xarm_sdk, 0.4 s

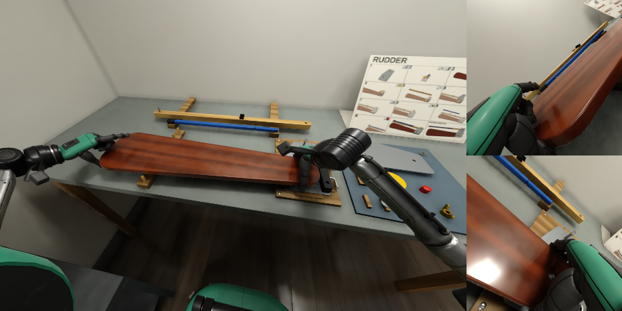R 483 -128 38, -2 -1 -100, 100 2 -2, 96, tips 16 -12 122, 21 112 121, 5 101 126, -12 102 122, -28 106 101. L 467 518 47, 48 -26 -84, -73 41 -54, 57, tips 15 -14 109, 24 -127 113, 6 -43 74, -10 -40 66, -21 -39 60. Base. Head 10 38. Camera 142 16 434, 69 14 -71, 17 -98 -2
right.set_servo_cartesian([483.2, -128.3, 37.9, -178.6, 0.3, 90.9])
right.set_gripper_position(850)
right.move_thumb(15.6, -12.4, 122.5)
right.move_index(21.1, 111.5, 120.6)
right.move_middle(4.7, 101.5, 125.9)
right.move_ring(-12.0, 102.2, 122.0)
right.move_little(-28.3, 105.5, 100.9)
left.set_servo_cartesian([467.1, 518.1, 46.6, -147.1, 0.6, -119.0])
left.set_gripper_position(501)
left.move_thumb(15.1, -13.5, 108.9)
left.move_index(23.6, -126.8, 113.0)
left.move_middle(6.2, -43.4, 74.1)
left.move_ring(-9.8, -40.2, 66.0)
left.move_little(-21.5, -38.8, 59.5)
base.move(0.0, 0.0, 0.0)
head.move(10.1, 37.7)

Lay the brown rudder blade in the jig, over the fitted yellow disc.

right.set_servo_cartesian([482.5, -128.5, 38.5, -179.3, 0.5, 90.9])
right.set_gripper_position(785)
right.move_thumb(11.0, 5.0, 124.6)
right.move_index(20.8, 90.3, 126.6)
right.move_middle(5.1, 83.9, 126.2)
right.move_ring(-10.4, 94.3, 123.7)
left.set_servo_cartesian([465.7, 518.1, 45.4, -147.4, 0.7, -119.0])
left.set_gripper_position(483)
left.move_thumb(16.4, -15.1, 107.4)
left.move_index(23.4, -126.6, 113.0)
left.move_middle(6.2, -43.5, 74.6)
left.move_ring(-9.8, -40.3, 66.0)
left.move_little(-21.2, -39.1, 60.1)
base.move(-0.1, 0.0, 0.0)
